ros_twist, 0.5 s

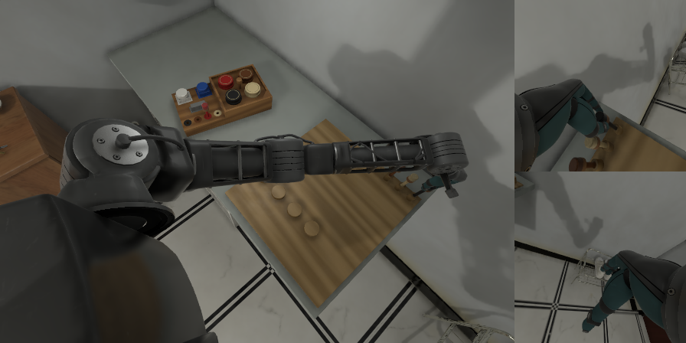R 367 -465 928, 0 0 -100, 100 0 0, 96, tips 15 -12 123, 21 106 124, 4 106 125, -13 107 122. L 745 142 873, -1 -1 -100, -99 15 0, 7, tips 15 -32 124, 16 -65 125, 6 -44 70, -10 -40 62. Base. Head 72 64. Camera 179 59 1500, 14 42 -90, 95 -31 0

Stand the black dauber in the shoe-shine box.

right_twist: {linear: {x: 0.000, y: 0.000, z: 0.000}, angular: {x: 0.00, y: 0.00, z: 0.00}}
right_gripper: {position: 0.096}
right_thumb: {thumb_x: 0.000, thumb_y: 0.000, thumb_z: 0.000}
right_index: {index_x: 0.000, index_y: 0.000, index_z: 0.000}
right_middle: {middle_x: 0.000, middle_y: 0.000, middle_z: 0.000}
right_ring: {ring_x: 0.000, ring_y: 0.000, ring_z: 0.000}
left_twist: {linear: {x: -0.073, y: 0.063, z: 0.189}, angular: {x: 0.00, y: 0.00, z: -0.12}}
left_gripper: {position: 0.000}
left_thumb: {thumb_x: 0.000, thumb_y: 0.000, thumb_z: 0.000}
left_index: {index_x: 0.000, index_y: 0.000, index_z: 0.000}
left_middle: {middle_x: 0.000, middle_y: 0.000, middle_z: -0.009}
left_ring: {ring_x: 0.000, ring_y: -0.002, ring_z: -0.008}
cmd_vel: {linear: {x: 0.000, y: 0.000}, angular: {z: 0.000}}
head: {pan: 0.00, tilt: 0.00}
